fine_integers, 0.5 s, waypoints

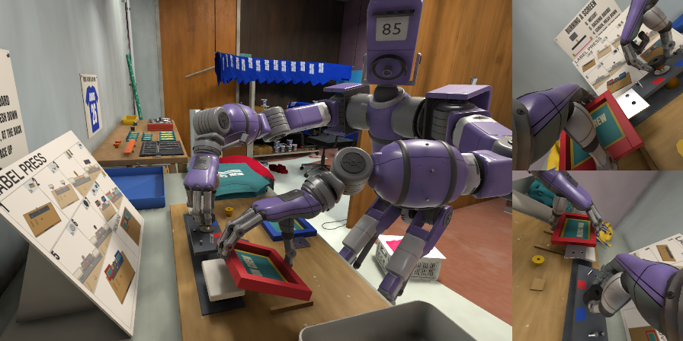R 714 7 102, 0 0 -100, 64 77 0, 27, tips 15 25 124, 24 67 125, 6 67 125, -10 43 56. L 706 195 104, 39 0 -92, -88 28 -38, 96, tips 16 20 119, 21 -111 121, 4 -110 124, -12 -110 120. Base. Camera 954 562 390, -53 -80 -29, -84 54 3
71360,698,10182,-10712,-29490,-15,2672,1451,2546,12386,2372,6737,12529,599,6701,12531,-992,4281,5590,70645,19539,10439,-16814,22397,-3452,9600,1558,1960,11916,2131,-11120,12117,444,-11008,12425,-1232,-11026,11972,0,0,0

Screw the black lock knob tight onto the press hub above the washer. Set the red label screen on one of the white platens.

71360,698,9582,-12096,-28957,-27,1204,1656,4482,11873,2284,5738,12299,629,5683,12195,-989,4242,5609,70547,19499,10397,-16809,22394,-3449,9600,1177,508,12231,2018,-9764,12491,514,-9648,12611,-1232,-10426,12172,12,5,4
